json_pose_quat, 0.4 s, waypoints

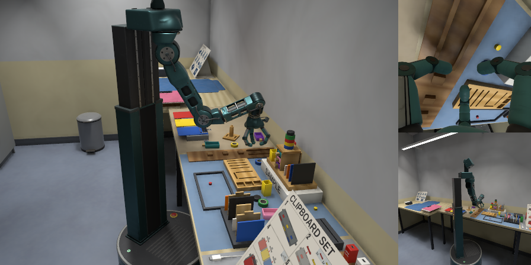R 406 273 859, 21 -14 -97, 64 -73 24, 45, tips 0 -31 137, 27 15 136, -27 15 137. Base. Camera 1033 -1084 1569, -54 74 -40, 81 59 1
{"arm": {"position": [0.406, 0.273, 0.859], "rotation": [0.102, 0.927, 0.354, 0.073], "gripper": 0.045, "thumb": [0.000, -0.031, 0.137], "index": [0.027, 0.015, 0.136], "middle": [-0.027, 0.015, 0.137]}, "base": [0.000, 0.000, 0.000]}

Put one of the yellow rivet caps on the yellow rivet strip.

{"arm": {"position": [0.492, 0.251, 0.833], "rotation": [0.087, 0.899, 0.428, 0.041], "index": [0.027, 0.016, 0.137], "middle": [-0.027, 0.016, 0.137]}}
